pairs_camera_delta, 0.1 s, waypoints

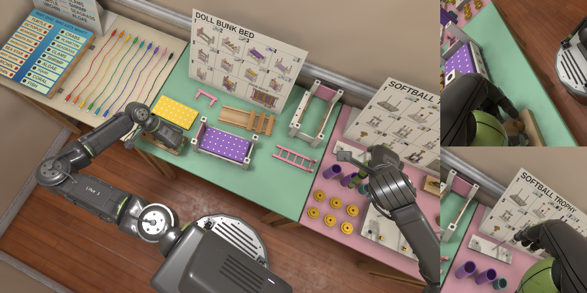R 379 55 756, 1 31 95, 60 -77 25, 96, tips 15 -12 123, 21 106 124, 4 106 125, -13 107 122, -28 104 102. L -178 6 1085, 0 31 95, -91 -40 13, 11, tips 15 -29 125, 15 -65 125, 7 -43 75, -10 -40 66, -21 -39 60. Base. Camera 1829, -1 -31 -95

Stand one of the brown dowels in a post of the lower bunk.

R: position x=+1 y=+0 z=+0 rotation rx=+0.1 ry=+0.0 rz=+0.0 | L: position x=+0 y=+0 z=+0 rotation rx=+0.1 ry=+0.5 rz=-0.1 grip=-8 thumb thumb_x=+0 thumb_y=-7 thumb_z=+0 index index_x=+0 index_y=+4 index_z=+1 middle middle_x=+0 middle_y=+0 middle_z=-1 ring ring_x=+0 ring_y=+0 ring_z=+0 little little_x=+0 little_y=+0 little_z=+0 | base forward=+0 left=+0 turn_left=+0.0
